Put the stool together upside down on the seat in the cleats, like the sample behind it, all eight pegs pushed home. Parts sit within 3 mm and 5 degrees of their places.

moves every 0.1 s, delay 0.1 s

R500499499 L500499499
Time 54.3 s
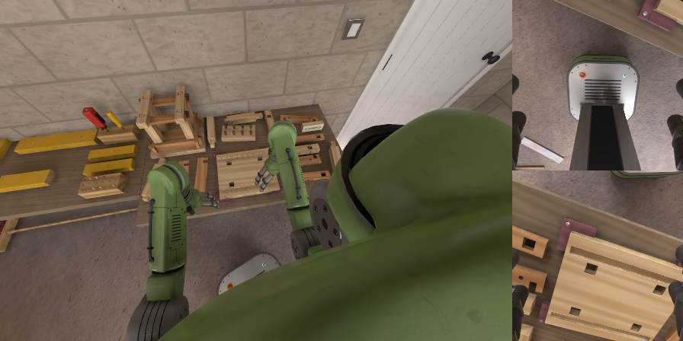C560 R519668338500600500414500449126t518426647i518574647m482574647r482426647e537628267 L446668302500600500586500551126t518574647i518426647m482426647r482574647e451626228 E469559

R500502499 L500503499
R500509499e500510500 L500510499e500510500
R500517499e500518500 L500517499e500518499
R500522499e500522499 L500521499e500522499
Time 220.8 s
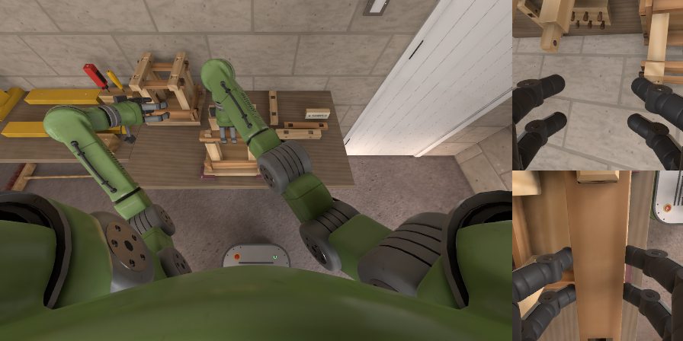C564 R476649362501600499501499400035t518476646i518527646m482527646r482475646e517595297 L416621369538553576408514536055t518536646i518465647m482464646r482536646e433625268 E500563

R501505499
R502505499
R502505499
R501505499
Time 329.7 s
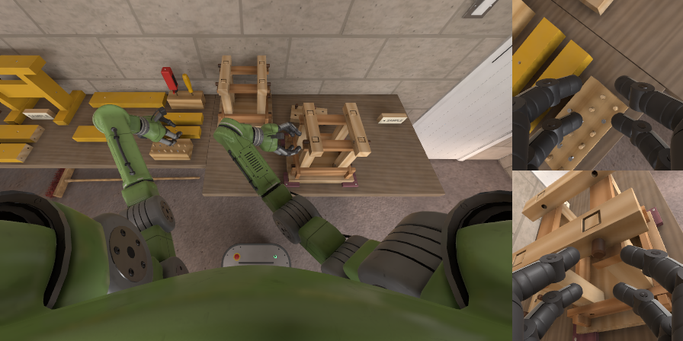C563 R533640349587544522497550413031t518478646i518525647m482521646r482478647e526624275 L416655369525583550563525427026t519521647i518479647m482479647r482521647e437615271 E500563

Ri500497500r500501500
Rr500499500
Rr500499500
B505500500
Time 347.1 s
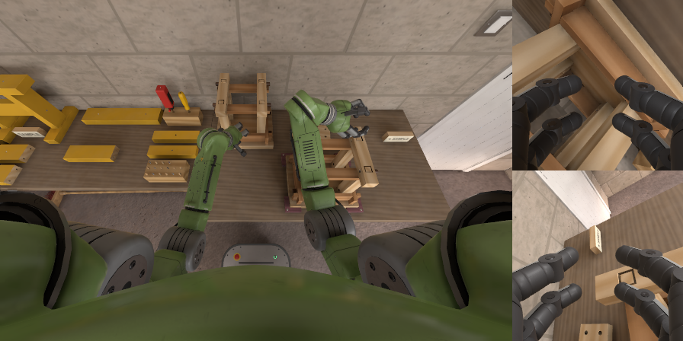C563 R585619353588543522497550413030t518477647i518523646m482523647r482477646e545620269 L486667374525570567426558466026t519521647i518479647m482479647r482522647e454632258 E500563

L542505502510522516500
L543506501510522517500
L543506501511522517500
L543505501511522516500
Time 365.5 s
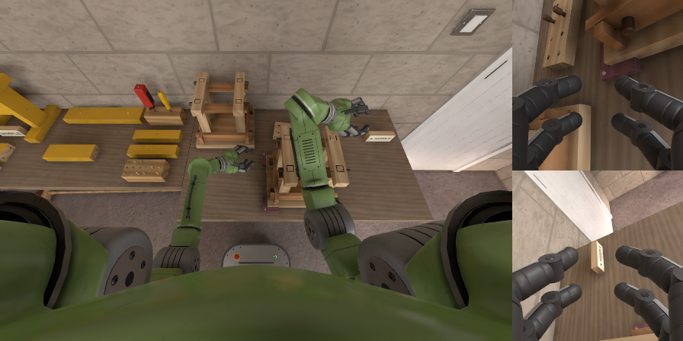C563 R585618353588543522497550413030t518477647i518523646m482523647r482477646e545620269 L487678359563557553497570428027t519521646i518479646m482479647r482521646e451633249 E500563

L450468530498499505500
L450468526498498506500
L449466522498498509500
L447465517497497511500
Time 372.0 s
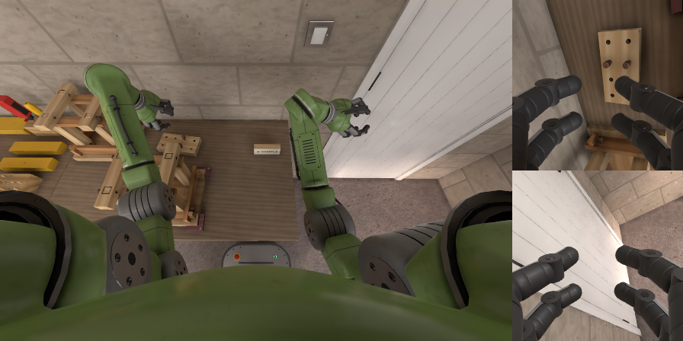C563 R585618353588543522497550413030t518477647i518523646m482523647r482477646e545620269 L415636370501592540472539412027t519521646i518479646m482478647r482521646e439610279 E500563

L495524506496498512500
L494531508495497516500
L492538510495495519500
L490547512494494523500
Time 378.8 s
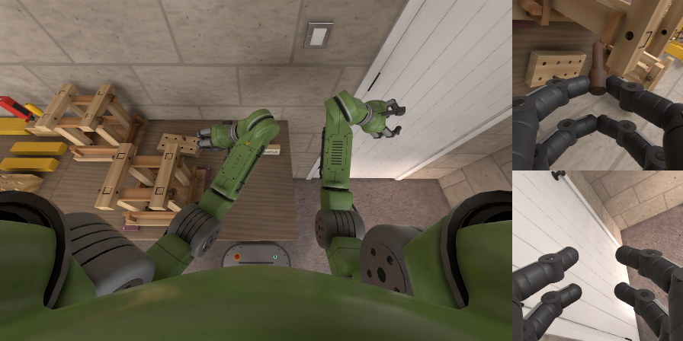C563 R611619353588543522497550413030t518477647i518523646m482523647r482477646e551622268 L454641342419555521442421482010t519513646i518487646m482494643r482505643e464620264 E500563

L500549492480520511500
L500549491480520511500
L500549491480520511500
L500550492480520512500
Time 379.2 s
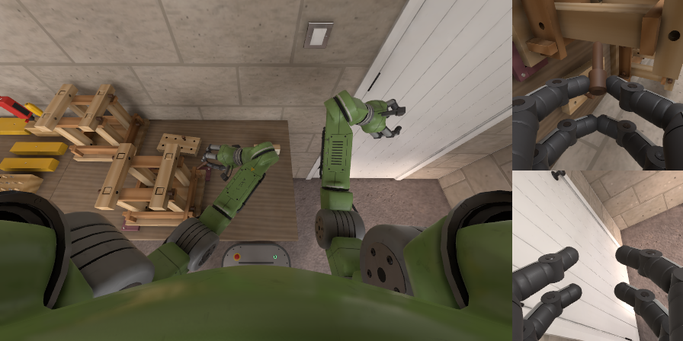C563 R611619353588543522497550413030t518477647i518523646m482523647r482477646e551622268 L455662339418548530457412522010t519513646i518487646m482494643r482505643e461627258 E500563

L500549492480520511500
L500548492480520511500
L499547492481520511500
L497543492483519510500
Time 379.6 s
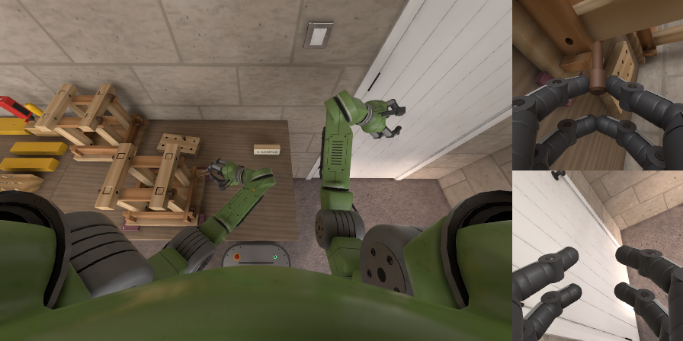C563 R611619353588543522497550413030t518477647i518523646m482523647r482477646e551622268 L455682337419544540483419556010t519513646i518487646m482494643r482505643e459631254 E500563

L491533493487514507500
L485521495491509504500
L489509498495505502500
L495503499
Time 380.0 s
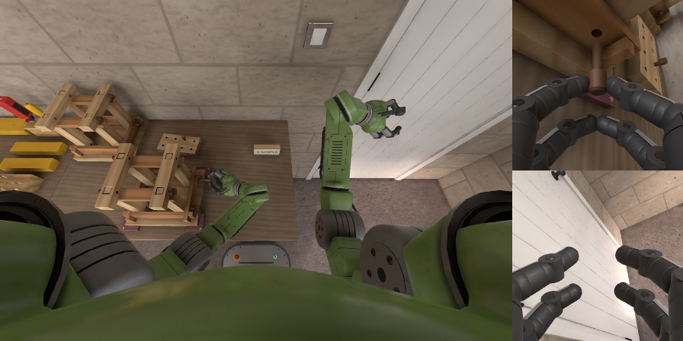C563 R611619353588543522497550413030t518477647i518523646m482523647r482477646e551622268 L451695335423544546502429571010t519513646i518487646m482494643r482505643e456633251 E500563

hold
hold
hold
L498499499
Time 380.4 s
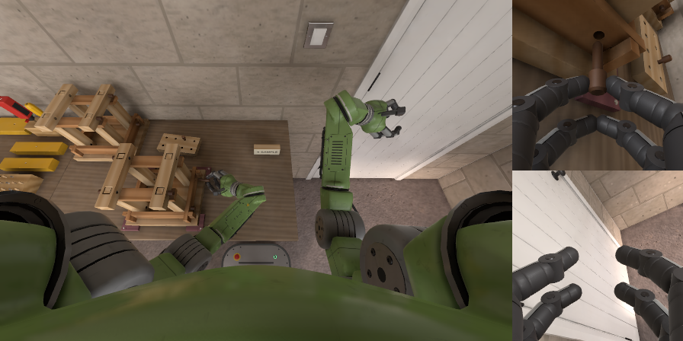C563 R611619353588543522497550413030t518477647i518523646m482523647r482477646e551622268 L450695335423544547503430571010t519513646i518487646m482494643r482505643e456633251 E500563

L496498499
L495498500
L496499500501500500500
L496499500
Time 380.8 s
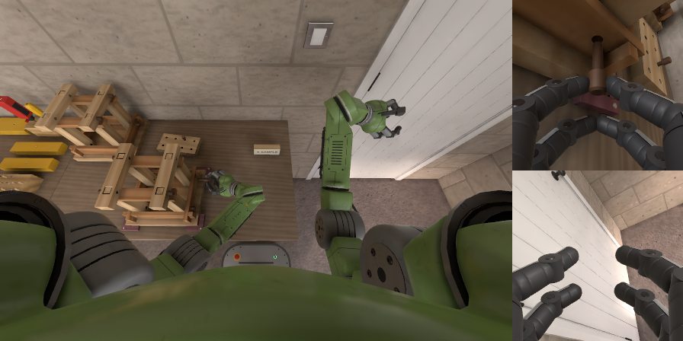C563 R611619353588543522497550413030t518477647i518523646m482523647r482477646e551622268 L449695335423544547503429571010t519513646i518487646m482494643r482505643e456633250 E500563

L496499499
L496499499
L496500499
L496499499
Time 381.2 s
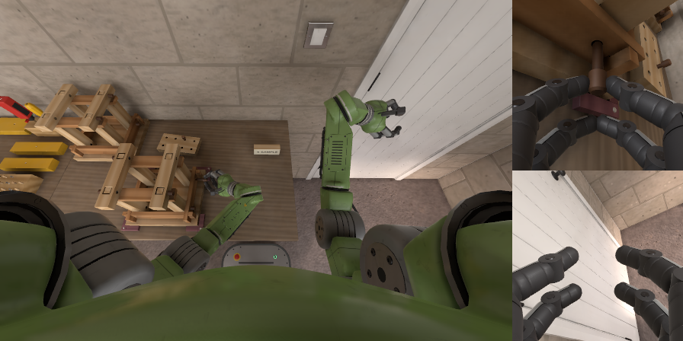C563 R611619353588543522497550413030t518477647i518523646m482523647r482477646e551622268 L447695335423544547503429571010t519513646i518487646m482494643r482505643e455633250 E500563

L495499499
L495499500
L495500500
L494500499
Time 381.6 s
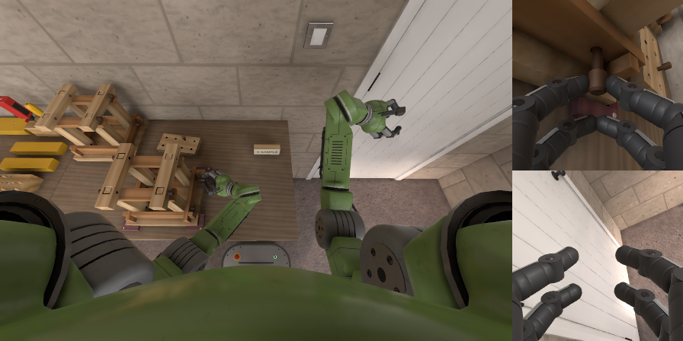C563 R611619353588543522497550413030t518477647i518523646m482523647r482477646e551622268 L445694335423544547503429571010t519513646i518487646m482494643r482505643e454633249 E500563

L493499499
L493499499
L494500499
L494500499
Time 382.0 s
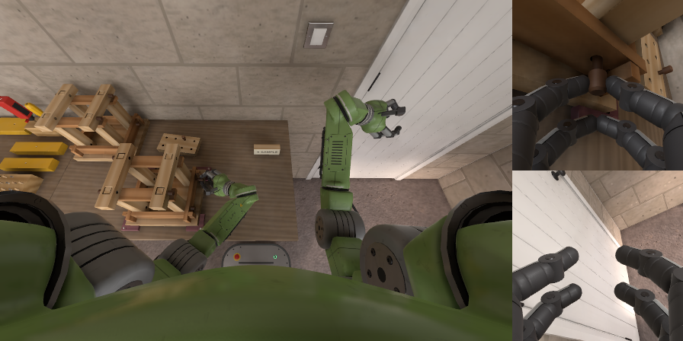C563 R611619353588543522497550413030t518477647i518523646m482523647r482477646e551622268 L443694335423544547503429571010t519513646i518487646m482494643r482505643e453633248 E500563

L494499499
L494499499
L494500499
L494500499
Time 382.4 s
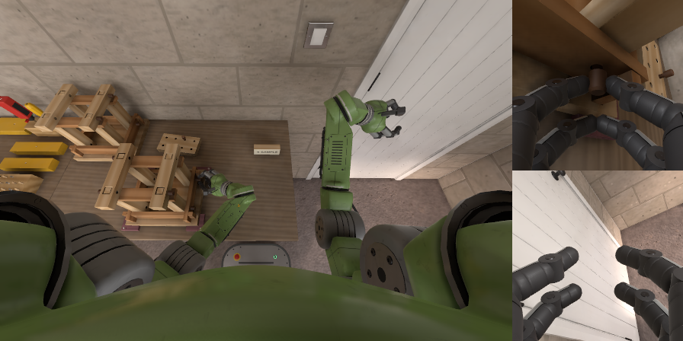C563 R611619353588543522497550413030t518477647i518523646m482523647r482477646e551622268 L440694335423544547503429571010t519513646i518487646m482494643r482505643e453633247 E500563

L494499499
L496499499
hold
hold
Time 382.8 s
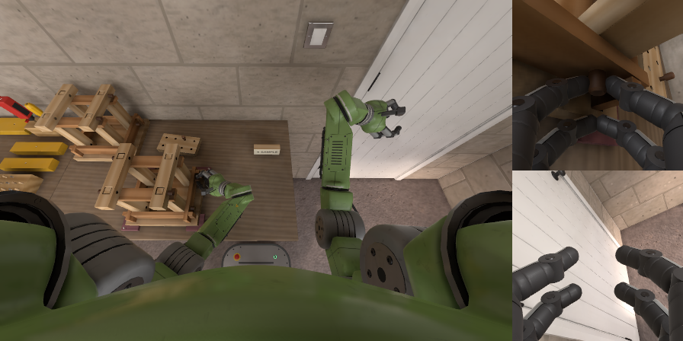C563 R611619353588543522497550413030t518477647i518523646m482523647r482477646e551622268 L439694335423544547503429571010t519512646i518487646m482494643r482505643e452633246 E500563

hold
Lt500489496i500515494m500508497r500493497
Lt500496499i500505498m500503499r500497499
Lt500501500i500499500m500499500r500501500
Lt500501500i500499500m500499500r500501500
Lt500502500i500499500m500498500r500502500
Lt500502500i500498500m500498500r500502500
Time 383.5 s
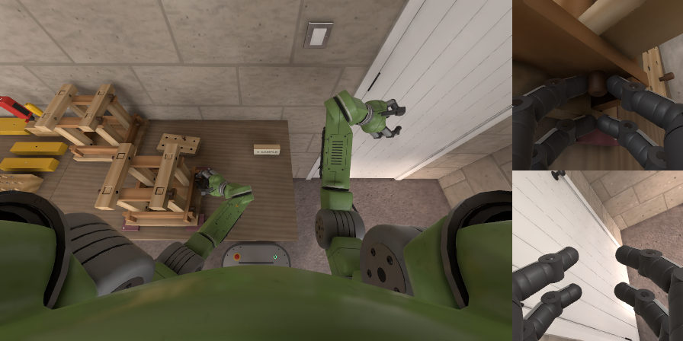C563 R611619353588543522497550413030t518477647i518523646m482523647r482477646e551622268 L439694335423544547503429571013t519515647i518485646m482492643r482507643e452633246 E500563

Lt500506499i500494500m500494500r500507500
Lt500507500i500492501m500491502r500509502
Lt500505500i500492501m500490503r500510503
Li500493501m500488504
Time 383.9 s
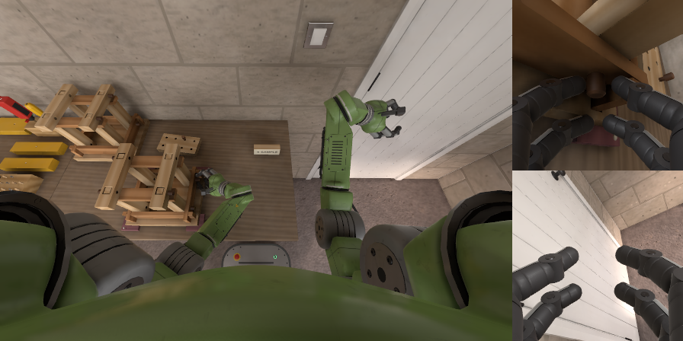C563 R611619353588543522497550413030t518477647i518523646m482523647r482477646e551622268 L439694335423544547503429570024t519520646i518480646m482489643r482516645e452633246 E500563

L499500498m500487504r500505501
L502495493t499502501m500485505r500503501
L507489487i500501500m500484505
L518483487500499498500i500502500m500486503
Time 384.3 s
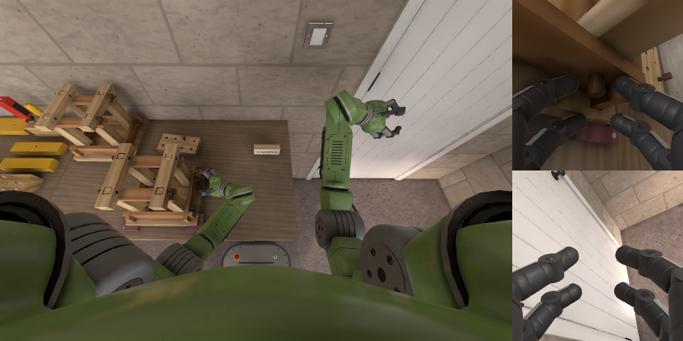C563 R611620353588543522497550413030t518477647i518523646m482523647r482477646e551622268 L440692333423544547503429571030t518522647i518476647m482477648r482521647e451632244 E500563

L525477492500499496500t500499500m500496500r500501500
L513465509501497489500i500502500m500504499
L494454524501496483500m500507499
L482448532501495479500m500506499
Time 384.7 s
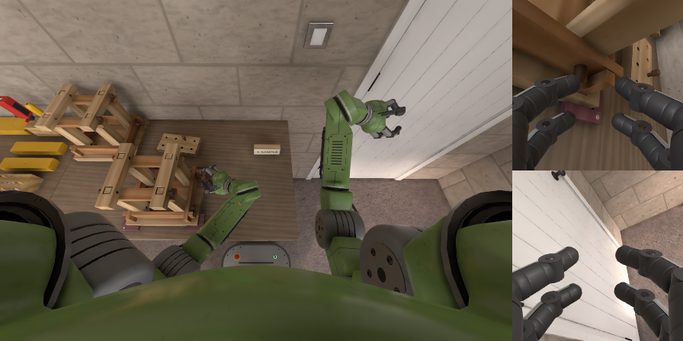C563 R611619353588543522497550413030t518477647i518523646m482523647r482477646e551622268 L445679336429554545490429570027t518521647i518478647m482475648r482521647e451628244 E500563

L479448533501495479500
L478449533502495479500
L478451534502495479500
L476457537501495476500
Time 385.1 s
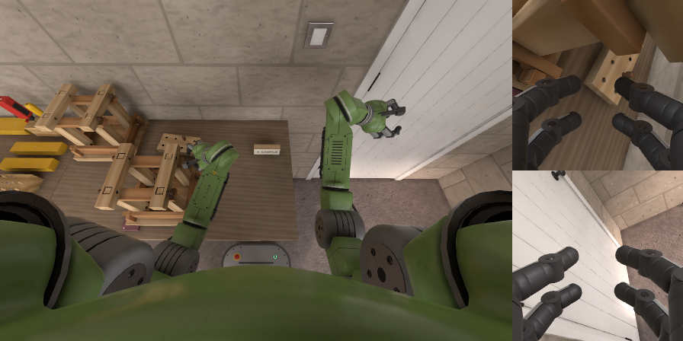C563 R611619353588543522497550413030t518477647i518523646m482523647r482477646e551622268 L437659350446574541463436567027t518521647i518479647m482478647r482522647e453622250 E500563

L474466541502494474500
L472482543502494473500
L472498544502494472500
L471515543502494471500
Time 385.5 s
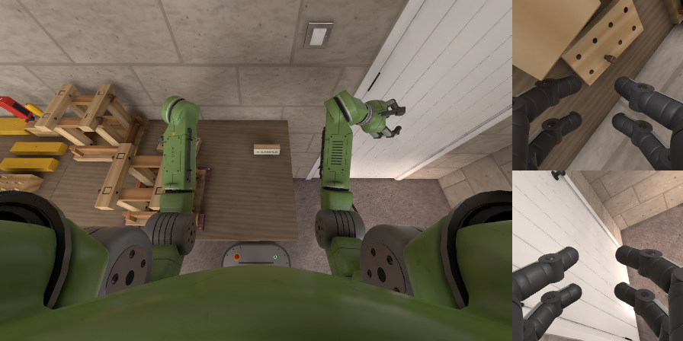C563 R611619353588543522497550413030t518477647i518523646m482523647r482477646e551622268 L426651368475588539436454562027t518521647i518479647m482478647r482522647e449615269 E500563

L472528541502494472500
L474538539502494474500
L476542537502495475500
L479543533502495478500
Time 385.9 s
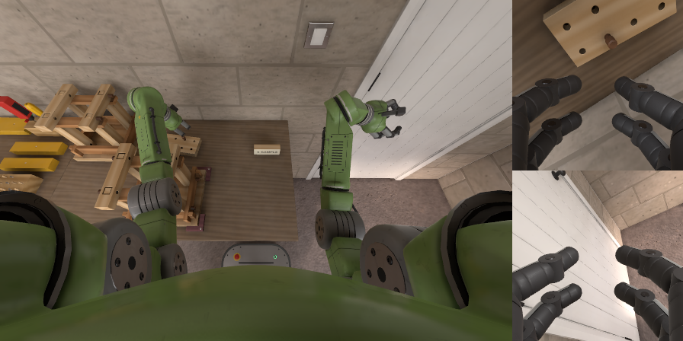C564 R611619352588543522497550413030t518477647i518523646m482523647r482477646e552622267 L416665385507591540419482555027t518521647i518479647m482478647r482522647e436611287 E500563

L481541528502495481500
L488537519502496486500
L494531511502498491500
L499520503
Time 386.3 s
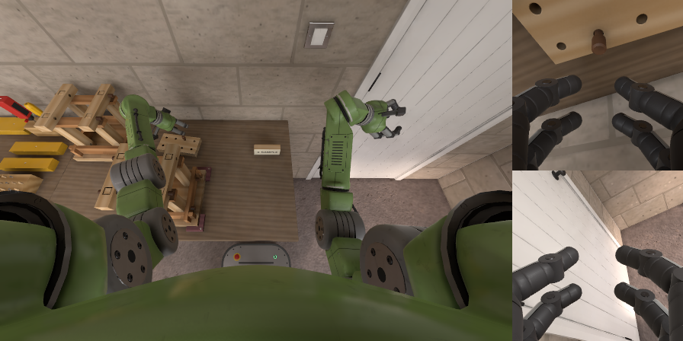C564 R611619352588543522497550413030t518477647i518523646m482523647r482477646e552622267 L410679395525587543414499551027t518521647i518479647m482478647r482522647e426608299 E500563

hold
hold
hold
hold
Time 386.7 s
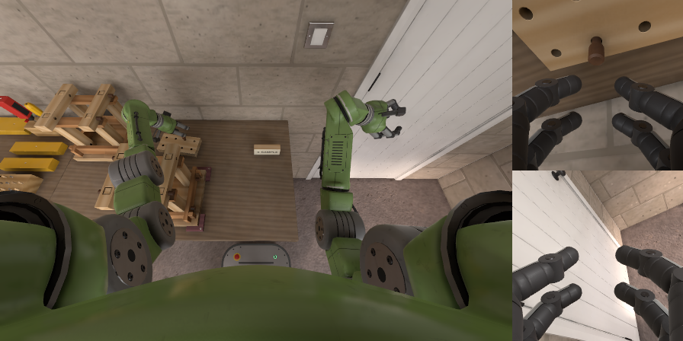C564 R611619352588543522497550413030t518477647i518523646m482523647r482477646e551622267 L410681395525587543414500551027t518521647i518479647m482478647r482522647e426609300 E500563

hold
L502500499
L502500499
hold
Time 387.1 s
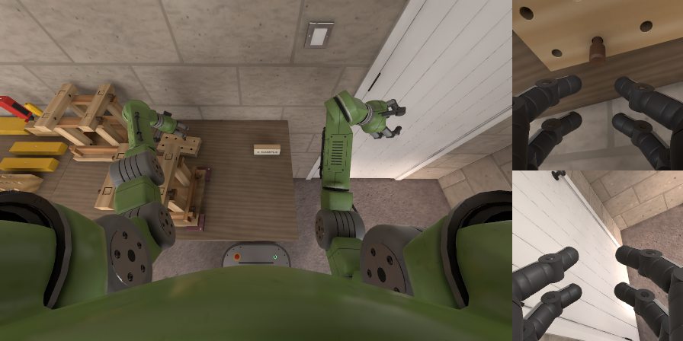C564 R611619352588543522497550413030t518477647i518523646m482523647r482477646e552622267 L410682395525587543414500551027t518521647i518479647m482478647r482522647e426609299 E500563

hold
hold
L501509498
L502518498499500501500
L502520498
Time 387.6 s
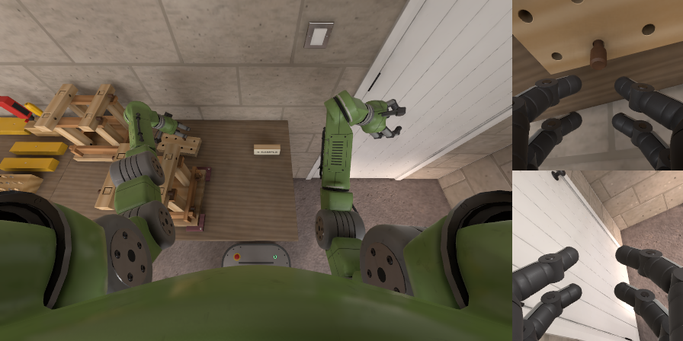C564 R611619352588543522497550413030t518477647i518523646m482523647r482477646e552622267 L411686395525587543414500551027t518521647i518479647m482478647r482522647e426610300 E500563

L501516499
L500509498
hold
hold
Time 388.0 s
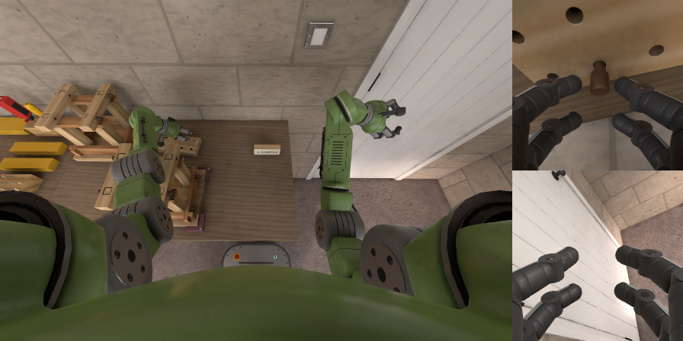C564 R611619352588543522497550413030t518477647i518523646m482523647r482477646e552622267 L411690395524587542414499551027t518521647i518479647m482478647r482522647e425611301 E500563

Lt500496500i500503500m500504500r500497500
L501499499t500494500i500505500m500506500r500492500
Lt500494500i500505500m500506500r500495500
Lt500494500i500505500m500506500r500495500
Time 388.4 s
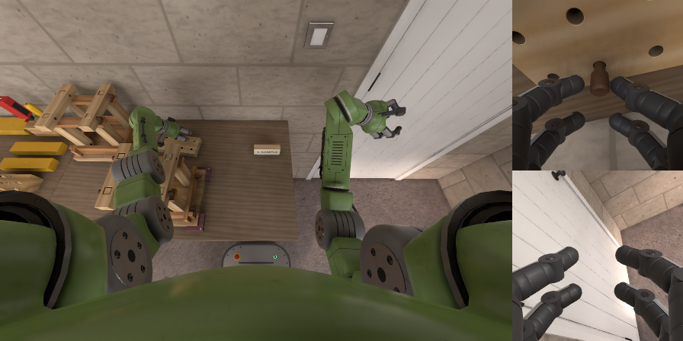C564 R611619352588543522497550413030t518477647i518523646m482523647r482477646e552622267 L411690395524587542414499551017t518516647i518482647m482483647r482516647e425611301 E500563

Li500505500m500506500r500495500
Lt500498499i500502499m500502499r500498499
Lt500494497i500509496m500508496r500492496
Lt500489495i500515493m500513493r500487494
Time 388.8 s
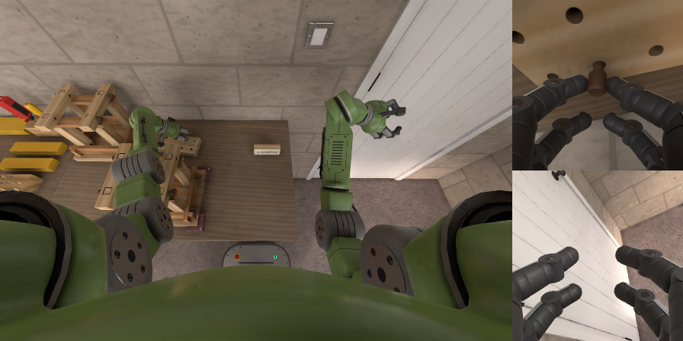C564 R611619352588543522497550413030t518477647i518523646m482523647r482477646e552622267 L411690395524587542414499551012t518513647i518485646m482489646r482512645e425611301 E500563

L501498499t500487494i500518492m500516492r500485493
L501492499m500512495r500488495
L501486499t500487494i500519492
L501481499
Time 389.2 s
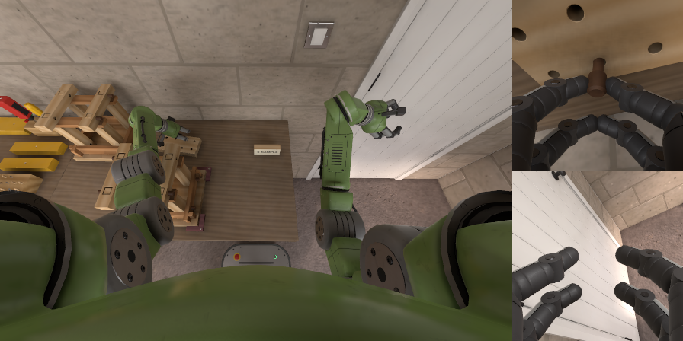C564 R611619352588543522497550413030t518477647i518523646m482523647r482477646e552622267 L411688395524587542414499551010t518512646i518486646m482495643r482506643e426610300 E500563

L501479498m500511495
L500474498
L500473498
L500481499
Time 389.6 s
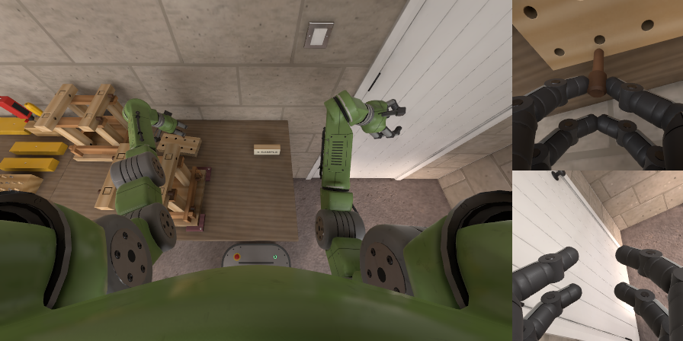C564 R611619352588543522497550413030t518477647i518523646m482523647r482477646e552622267 L411678395524587543414499550010t518512646i518486646m482495643r482506643e427609299 E500563

hold
L501499499
hold
hold
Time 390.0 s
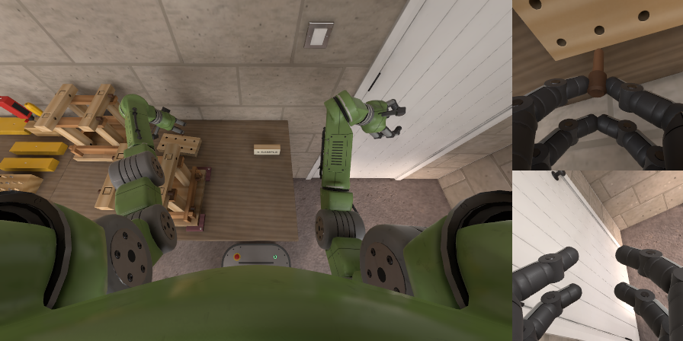C564 R611619352588543522497550413030t518477647i518523646m482523647r482477646e552622267 L411676395524587542414499551010t518512646i518486646m482495643r482506643e427608299 E500563

hold
L500498498
hold
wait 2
L504483496500500502500
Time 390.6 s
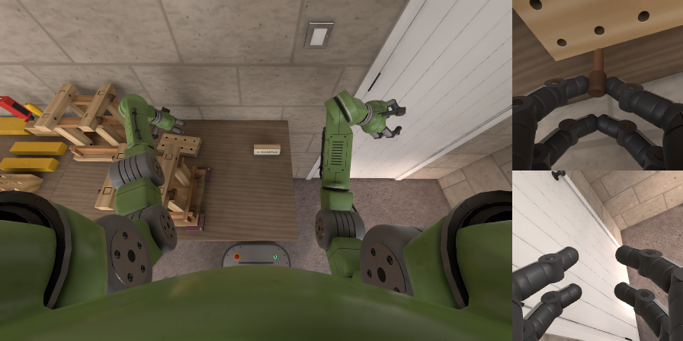C564 R611619352588543522497550413030t518477647i518523646m482523647r482477646e552622267 L410676395524587542414499551010t518512646i518486646m482495643r482506643e427608299 E500563

L508468492499501505500
L516457486498503510500
L524454479496504514500
L530449474495505518500
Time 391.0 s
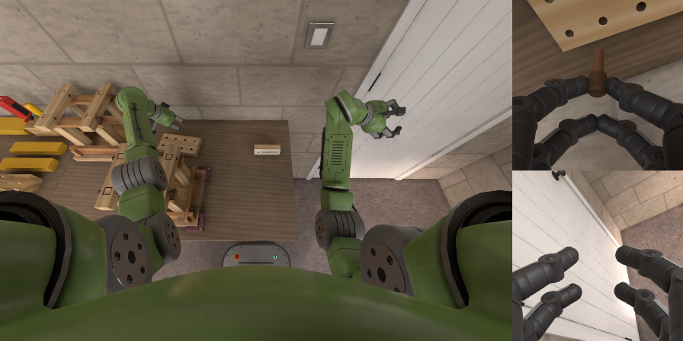C564 R611619352588543522497550413030t518477647i518523646m482523647r482477646e552622267 L415663391516590540415492553010t518512646i518486646m482495643r482506643e434607292 E500563

L532446472494505520500
L532445472493505520500
L531446472493505520500
Re500500500 L531448470493505521500e526493494
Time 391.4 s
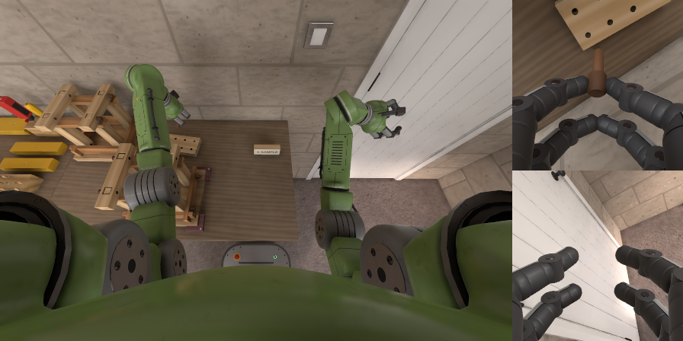C563 R611619352588543522497550413030t518477647i518523646m482523647r482477646e551622267 L426641380493594533424473560010t518512646i518486646m482495643r482506643e445602285 E500563

L532452467493506523500e527499494
L532465463491507526500
L530480460491507529500
L527500458491507530500
